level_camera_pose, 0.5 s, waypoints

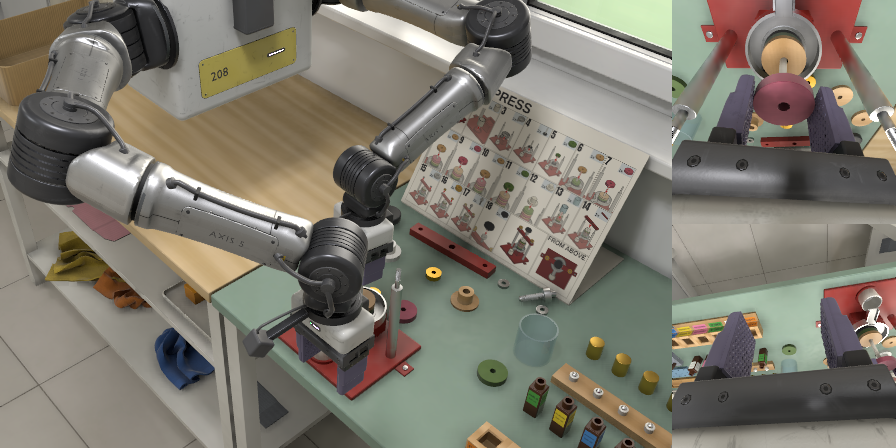R 8 746 646, 0 100 0, -68 0 73, 60. L 57 832 930, 0 100 -1, -54 1 84, 49. Base. Camera 994, 1 63 78, 100 -2 0
R502686411500600500432500573060 L514708482500600499446501584049 B500500500

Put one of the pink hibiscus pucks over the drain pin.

R502686412 L515720483500600499446501584048
